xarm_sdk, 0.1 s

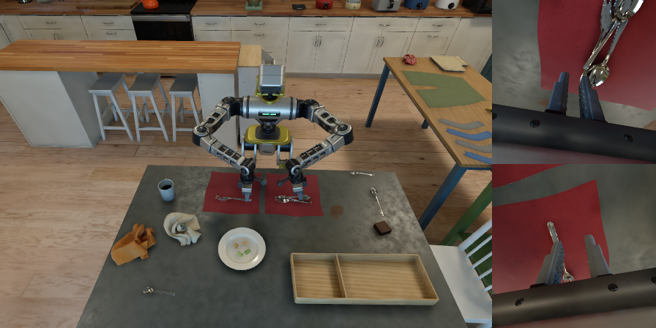R 476 -94 80, 0 0 -100, 100 1 0, 30. L 457 178 84, 0 27 -96, -100 -1 0, 16. Base. Camera 1450 -19 1210, -73 -6 -68, -7 100 -1
right.set_servo_cartesian([475.6, -94.1, 79.5, -179.9, 0.2, 90.8])
right.set_gripper_position(228)
left.set_servo_cartesian([456.9, 177.5, 84.3, -179.7, 15.6, -89.2])
left.set_gripper_position(121)
base.move(0.0, 0.0, 0.0)

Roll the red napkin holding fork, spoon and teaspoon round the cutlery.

right.set_servo_cartesian([483.5, -56.1, 73.5, -180.0, -0.1, 90.9])
left.set_servo_cartesian([470.9, 198.6, 80.5, -179.8, 10.6, -89.2])
base.move(0.0, -0.1, 0.0)
